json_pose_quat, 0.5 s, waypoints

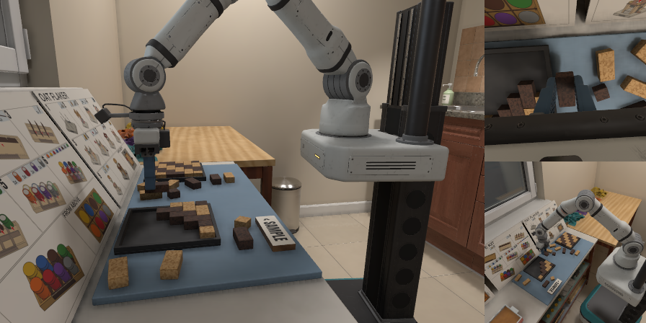R 589 275 74, 1 0 -100, 17 -99 0, 24. Camera 432 945 278, -6 -97 -23, -100 6 1
{"arm": {"position": [0.589, 0.275, 0.074], "rotation": [0.000, 0.996, 0.086, 0.003], "gripper": 0.024}}

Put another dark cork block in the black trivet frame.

{"arm": {"position": [0.582, 0.319, 0.062], "rotation": [-0.002, 0.997, 0.071, 0.000], "gripper": 0.000}}
